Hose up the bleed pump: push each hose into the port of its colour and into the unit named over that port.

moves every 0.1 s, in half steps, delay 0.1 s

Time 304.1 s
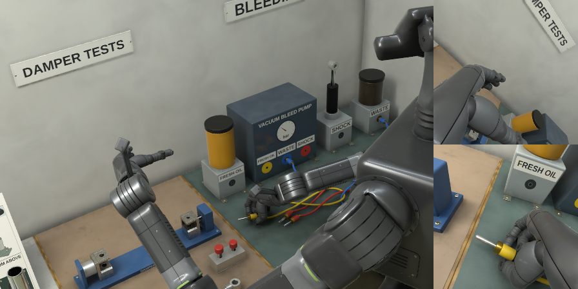C533 R500783574466593489463497593000t517541604i520551606m507544563r490543557l478542551e603723566 L442686529549517585587479454096t515512623i521394624m504394625r487393622l472396602e483718428

Rt501501499i501498499m500501497r500501498l500501498
Rt500497501i500502501r500501498
Rm500500501r501500500l500499500
Ri500502501m500499504r500499503l501498502
Rt501505497i501495497m500499505r500498504l501498504
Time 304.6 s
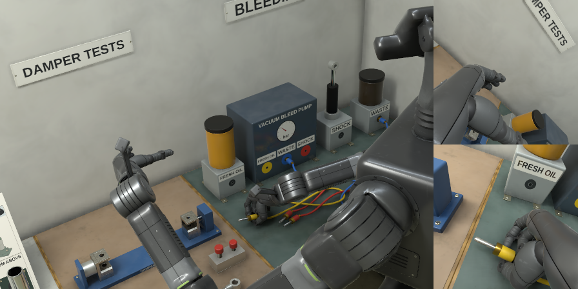C533 R500783574466593489463497593000t517538604i520553607m507545562r490543555l478542550e603723566 L442686529549517585587479454096t515512623i521394624m504394625r487393622l472396602e483718428

Rt503514492i503487491
Rt504520487i504482486m500500501r500500501l500500501
Rt503516490i504486489m500500497r500501497l500501498
Rt502511493i503490493r500501497
Rt502507496i502493496l500501498
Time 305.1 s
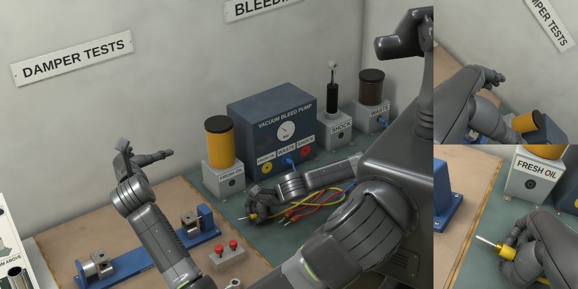C533 R500783574466593489463497593000t517541604i519551606m507544564r490543557l478541552e603723566 L442686529549517585587479454096t515512623i521394624m504394625r487393622l472396602e483718428

Rt501502499i501498499m500501497r500501498l500501498
Rt501497501i501502501r500501498l500501498
Rm500501501r499500500l501500500
Rt500498501m500499504r500499503l501499503
Rt501505497i501495497m499499505r500498504l501498504
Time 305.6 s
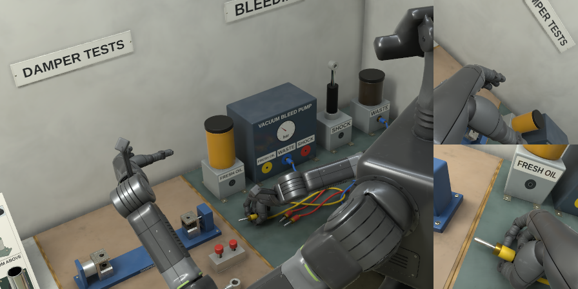C533 R500783574466593489463497593000t518538605i520553607m507545563r490543556l478542551e603723566 L442686529549517585587479454096t515512623i521394624m504394625r487393622l472396602e483718428

Rt502514492i502487491r500499503
Rt503520487i503482486m500500501r500500501l500500501
Rt503516489i503486489m500500497r500501497l500501498
Rt503511493i503490493r500501497
Rt502507496i502494496l500501498
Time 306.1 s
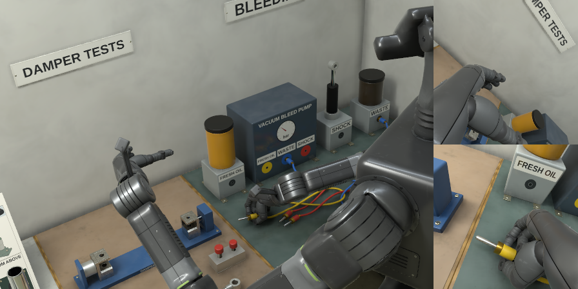C533 R500783574466593489463497593000t517541604i520551606m506544564r490542557l478541552e603723566 L442686529549517585587479454096t515512623i521394624m504394625r487393622l472396602e483718428

Rt501502499i501498499m500501497r500501498l500501498
Rt501497501i501502501r500501498l500501498
Rm500501501r499500500l501500500
Rm500499504r500499503l501499502
Rt501505497i501495497m500499505r500498504l501498504
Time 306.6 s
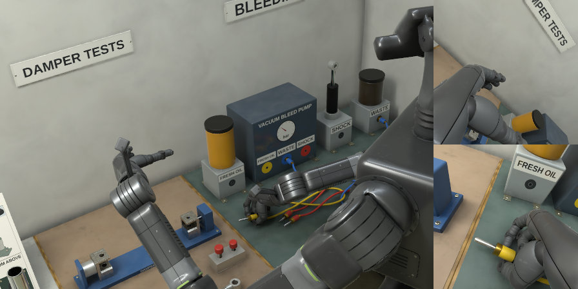C533 R500783574466593489463497593000t518538605i520552607m506545563r490543556l478542551e603723566 L442686529549517585587479454096t515512623i521394624m504394625r487393622l472396602e483718428

Rt502515492i502487491r500499503
Rt503520487i503482486m500500501r500500501l500500501
Rt502515490i502487490m500500497r500501497l500501498
Rt503510493i503490493r500501497
Rt502506496i502495496l500501498
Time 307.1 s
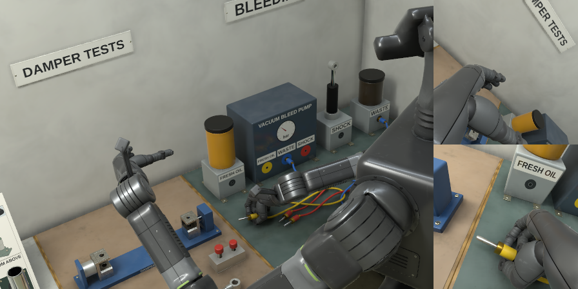C533 R500783574466593489463497593000t517541604i520551606m506544563r490542557l478541552e603723566 L442686529549517585587479454096t515512623i521394624m504394625r487393622l472396602e483718428

Rt501501499i501499499m500501497r500501498l500501498
Rt500497501i500502501r500501498
Rm500500501r500500501l501500501
Rm500499504r500499503l501499503
Rt501504498i500497498m500499506r500499504l501498504
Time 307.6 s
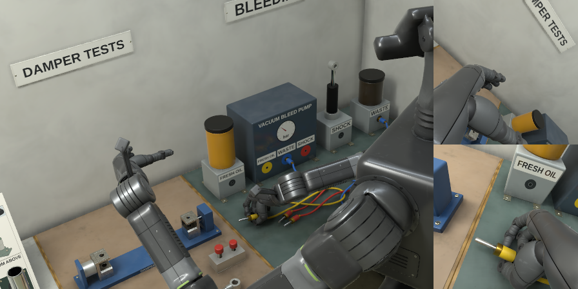C533 R500783574466593489463497593000t517538605i521552607m506544563r490543557l478542551e603723566 L442686529549517585587479454096t515512623i521394624m504394625r487393622l472396602e483718428

Rt502513493i502488493r500499503
Rt503520487i503483486m500500501r500500501l500500501
Rt502515491i503487491m500500497r500501497l500501498
Rt502510494i503491494r500501497
Rt501505497i502495497m500500497l500501498
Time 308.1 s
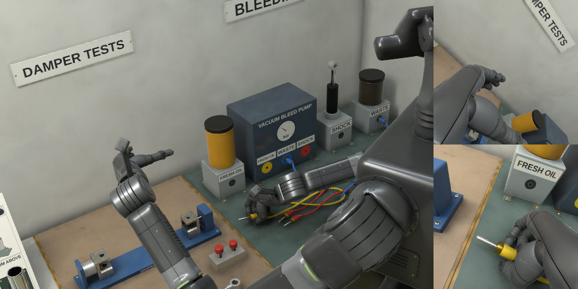C533 R500783574466593489463497593000t517541604i519551606m506544564r490543557l478541552e603723566 L442686529549517585587479454096t515512623i521394624m504394625r487393622l472396602e483718428

Rt501500499i501499499m500501497r499501498l500501498
Rt500497501i500502501r499501498
Rm500501501r499500500l501500500
Rm500500504r500499503l501499502
Rt501508496i501493496m500499505r500498504l501499504
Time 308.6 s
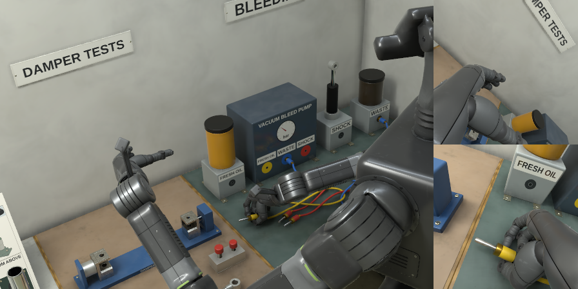C533 R500783574466593489463497593000t517538605i520552607m506545562r489543556l478542551e603723566 L442686529549517585587479454096t515512623i521394624m504394625r487393622l472396602e483718428

Rt503517490i503485489m500499503l501499502
Rt504520487i503483486m500500499r500500499
Rt503515490i501488491m500500497l500501498
Rt503510494i502491494r500501497l500501498
Rt503505497i502495497m500500497l500501498
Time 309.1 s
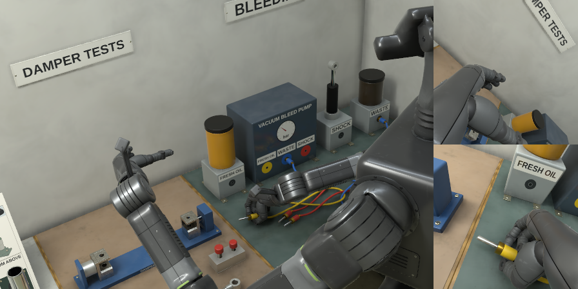C533 R500783574466593489463497593000t516541604i520550606m506544564r490542557l478542552e603723566 L442686529549517585587479454096t515512623i521394624m504394625r487393622l472396602e483718428

Rt502500499i501500499r500501498l500501498
Rt501497501i500503501m500501498r500501498
Rm500500501r500500501l500500501
Ri499501501m500500504r500499503l501499503
Rt501505498i500495498m500499505r500499504l501498504
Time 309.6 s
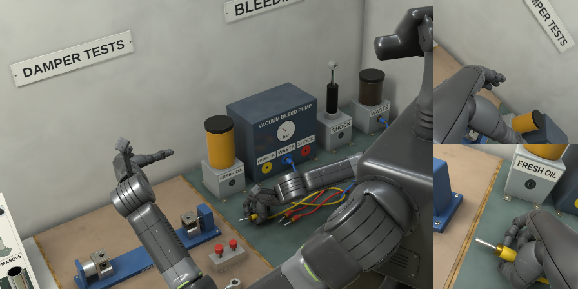C533 R500783574466593489463497593000t517538605i521553607m506544563r490543557l478542551e603723566 L442686529549517585587479454096t515512623i521394624m504394625r487393622l472396602e483718428

Rt502514492i502487491r500499503
Rt504520486i504482485m500500501r500500501l501500500
Rt502515490i503487490m500500497r500501497l500501498
Rt502510494i503491494r500501497
Rt501505497i502495497m500500497l500501498
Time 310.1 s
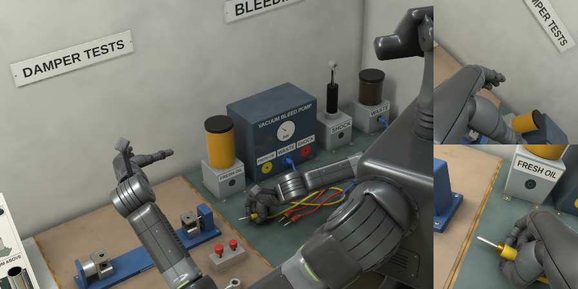C533 R500783574466593489463497593000t517541604i519551606m506544564r490543557l478541552e603723566 L442686529549517585587479454096t515512623i521394624m504394625r487393622l472396602e483718428

Rt501500500i501500500m500501497r500501498l500501498
Rt500497501i500502501m500501498r500501498
Rm500500501r500500501l501499501
Rm500499504r500499503l501499503
Rt501505497i501496497m500499505r500498504l501498504
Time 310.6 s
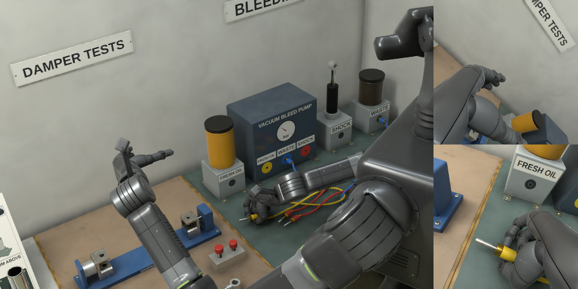C533 R500783574466593489463497593000t517538605i520552607m506544563r490543557l478541552e603723566 L442686529549517585587479454096t515512623i521394624m504394625r487393622l472396602e483718428

Rt502514492i502488491
Rt504520486i504482485m500500501r499500500l501500500
Rt503514491i503487491m500500497r500501497l500501498
Rt503510494i503491494
Rt502505497i502495497l500501498
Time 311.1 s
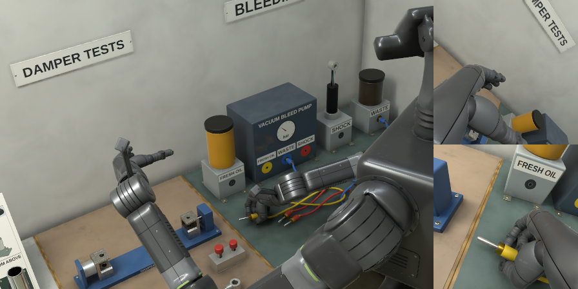C533 R500783574466593489463497593000t516541604i519551606m507544564r490542557l478541552e603723566 L442686529549517585587479454096t515512623i521394624m504394625r487393622l472396602e483718428

Rt501500500i501500500m500501497r500501498l500501498
Rt500498501i500502501m500501498
Rt501503499i499497499m500500502r499500501l500500501
Rt502512493i502488492m500499504r500499502l501499502
Rt504520486i504482485m500500503
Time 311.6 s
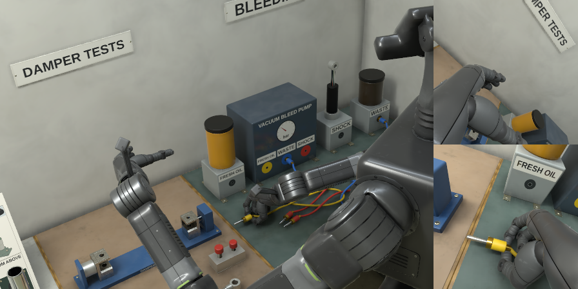C533 R500783574466593489463497593000t517541604i521550606m506544564r490543557l478542552e603723566 L442686529549517585587479454096t515512623i521394624m504394625r487393622l472396602e483718428

Ri504482486m500501500r500500499l501500500
Rm500501499l500501499
Rt505520487
Rm500500499r500501499
Ri505482485
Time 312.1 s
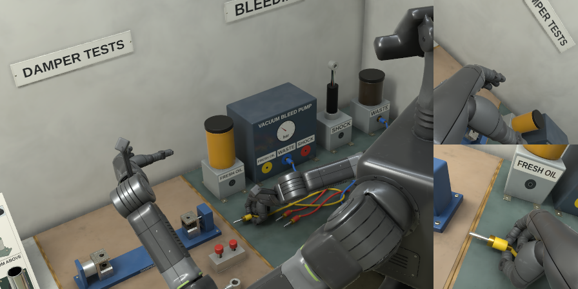C533 R500783574466593489463497593000t516541605i519550607m506545563r490543556l478542551e603723566 L442686529549517585587479454096t515512623i521394624m504394625r487393622l472396602e483718428

Ri505481485
Rt505521486
Ri505481484
Rt505521485i505480484
hold
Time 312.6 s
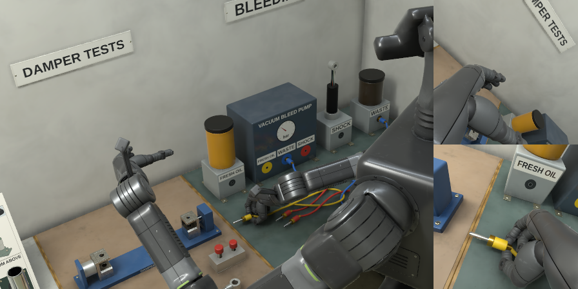C533 R500783574466593489463497593000t516542606i519550608m506545563r490543556l478542551e603723566 L442686529549517585587479454096t515512623i521394624m504394625r487393622l472396602e483718428

Ri505480483
hold
hold
hold
hold
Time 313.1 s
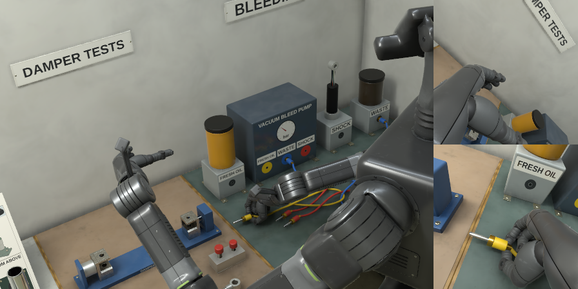C533 R500783574466593489463497593000t516542606i519550608m506545563r490543556l478542551e603723566 L442686529549517585587479454096t515512623i521394624m504394625r487393622l472396602e483718428

R502496500t505519489i504482487
Rt503504505i499498505m500500503r500498503l501498502
R500494502t498476517i496528517m500499508r500498507l501498506
R500494502t499465517i495538516m500499507r500498506l501498507
R502504502t499461512i496539510
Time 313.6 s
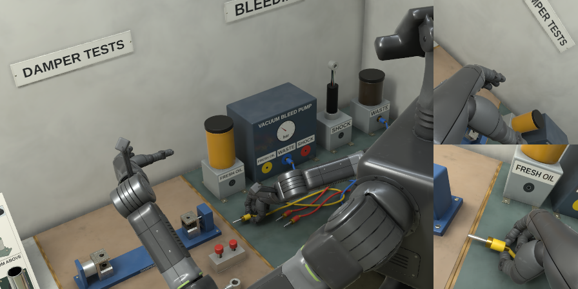C533 R500781575465593489463496593000t516537616i517557618m507544568r490541561l479540555e604723566 L442686528549517585587479454096t515512623i521394624m504394625r487393622l472396602e483718428

R504518500t498461504i499540502m500500502r500500502l500499503
R504522498t498461500i501529497m500500504r500500502
R503522492t496459498i500506500r500500502
R503522490t495462495i500493501r500500502
Rt491471493i499489502
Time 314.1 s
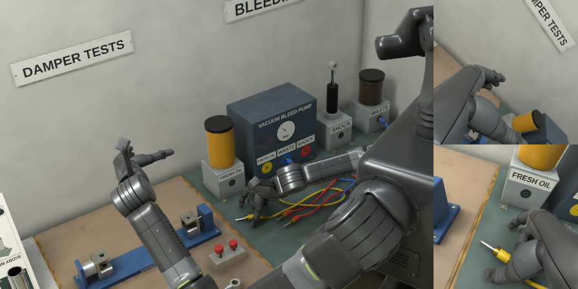C533 R499780576465593488463498593064t523492624i515599625m506544574r490541565l479539559e603722567 L442686529549517585587479454096t515512623i521394624m504394625r487393622l472396602e483718428

R505514495t491486494i500493501r500499501
R504512498t497516505i500482503m500500499
R504510498t500541507i502465501m500500497r500500497l500501498
R504510500t501559504i503450495l501500497
R504512500t501553500m500500497r500500497l501501497
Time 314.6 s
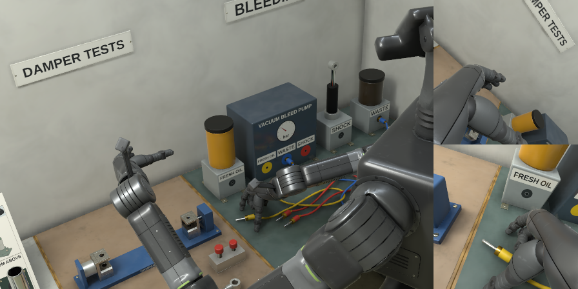C533 R499779576465593488462497593044t518497626i516570626m506544572r490540563l479539558e603722567 L442685528549517585587479454096t515512623i521394624m504394625r487393622l472396602e483718428

R503514508t500546495i502478493m500500497r500500497l501501497
R500514514t498534493i501496498m500500497r500500497
R501512512t497520493i501502497m500500497r500500497l500500498
R501508510t495505497i500506496m500500497r500500497l500500498
R501504508t495495500i499511498m500500497l500500498
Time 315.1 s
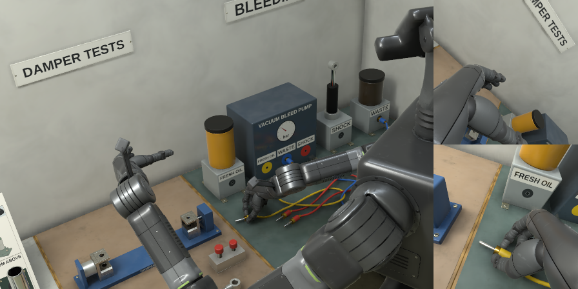C533 R498779576465593488462498593004t522532624i518557620m507544567r491540560l479540554e603722567 L442686528549517585587479454096t515512623i521394624m504394625r487393622l472396602e483718428

R501500506t494485502i498516500m500500497r500501497l500501498
R503498504t495478502i498521503m500500497l500501498
R504496502t494468500i498526506m500501507r500499505l500499504
R504498500t494468498
R502498502t495474496i500510503
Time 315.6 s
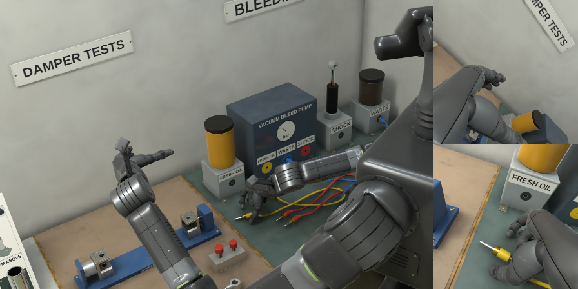C533 R498778578466593489463497593051t515502625i515590625m507544570r491540561l479539555e602721568 L442686529549517585587479454096t515512623i521394624m504394625r487393622l472396602e483718428

Rm500499504l500500502
R500496504t500501500r500500502l500500502
Rt502510502
Rt502511503r500500502l500500502
hold
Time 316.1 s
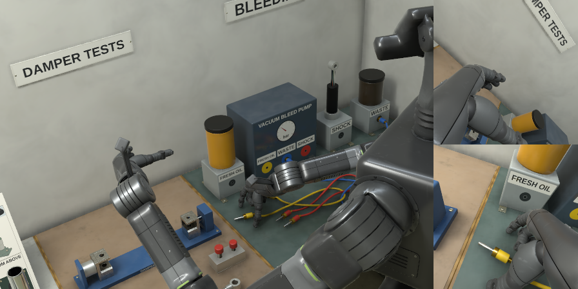C533 R498778579466593489463497593055t514498624i515592626m507543574r491539564l478539558e602721568 L442686529549517585587479454096t515512623i521394624m504394625r487393622l472396602e483718428

Rr499501502
Rt500502500
hold
hold
hold
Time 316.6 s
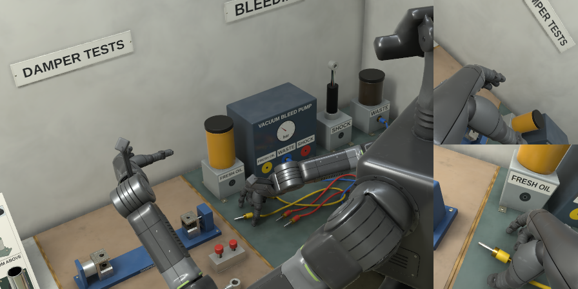C533 R498778579466593489463497593051t515501625i515592626m507543574r490540566l478539559e602721568 L442686529549517585587479454096t515512623i521394624m504394625r487393622l472396602e483718428

hold
hold
hold
hold
hold
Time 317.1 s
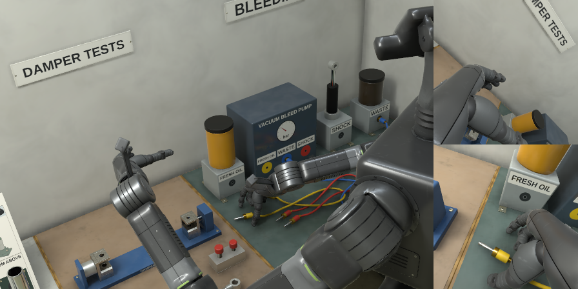C533 R498778579466593489463497593051t515501625i515592626m507543574r490540566l478539559e602721568 L442686529549517585587479454096t515512623i521394624m504394625r487393622l472396602e483718428

hold
hold
hold
hold
hold
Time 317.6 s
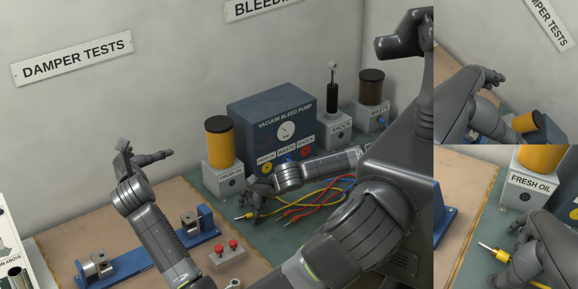C533 R498778579466593489463497593051t515501625i515592626m507543574r490540566l478539559e602721568 L442686529549517585587479454096t515512623i521394624m504394625r487393622l472396602e483718428

hold
hold
hold
hold
hold
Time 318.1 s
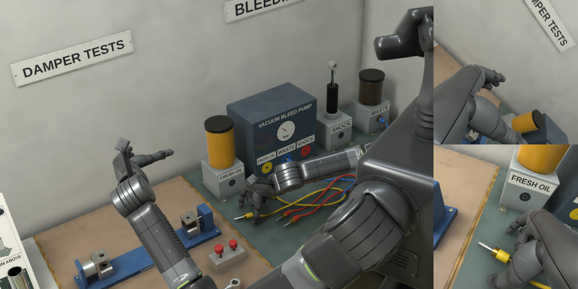C533 R498778579466593489463497593051t515501625i515592626m507543574r490540566l478539559e602721568 L442686529549517585587479454096t515512623i521394624m504394625r487393622l472396602e483718428

hold
hold
hold
hold
hold
